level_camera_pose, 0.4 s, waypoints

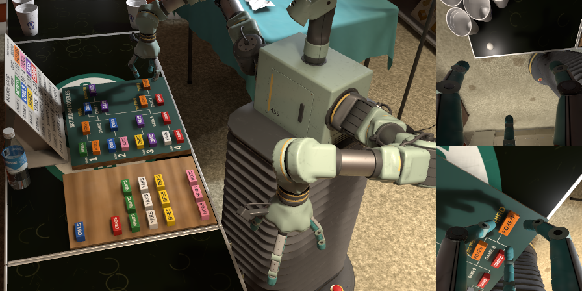R -217 1157 1839, -5 100 0, 97 5 25, 58, tips 0 -36 146, 31 18 146, -34 19 146. L 172 884 765, 0 100 0, -65 0 76, 142, tips 0 82 147, 71 -41 147, -71 -41 147. Base. Camera 1928, 3 63 78, 100 -5 0
R446789710495600500597505525058t500500500i500500500m500500500 L543721441500600500435500576142t500500500i500500500m500500500 B500500500

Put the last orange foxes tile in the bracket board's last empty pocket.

R440772708495600500597505526060t500498500i502500500m501501500
